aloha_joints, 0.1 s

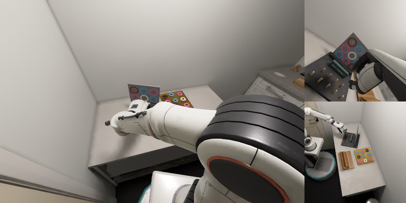R joints -57 5 130 -96 59 95, 483 309 205, 33 -18 -93, 94 5 33, 42, tips 21 35 176, 30 98 178, 6 99 178, -18 99 173, -39 102 155. Torso joints 529. Base. Head 8 45. Camera 22 171 798, 71 9 -70, 13 -99 0
[-0.993, 0.081, 2.268, -1.670, 1.025, 1.657, 0.31, 0.021, 0.035, 0.176, 0.030, 0.098, 0.178, 0.006, 0.099, 0.178, -0.018, 0.099, 0.173, -0.039, 0.102, 0.155, 0.529, 0.000, 0.000, 0.000, 0.135, 0.777]

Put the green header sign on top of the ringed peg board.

[-0.991, 0.076, 2.273, -1.672, 1.022, 1.661, 0.31, 0.021, 0.034, 0.177, 0.030, 0.098, 0.178, 0.006, 0.099, 0.178, -0.018, 0.099, 0.173, -0.039, 0.102, 0.155, 0.529, 0.013, 0.024, 0.000, 0.135, 0.777]
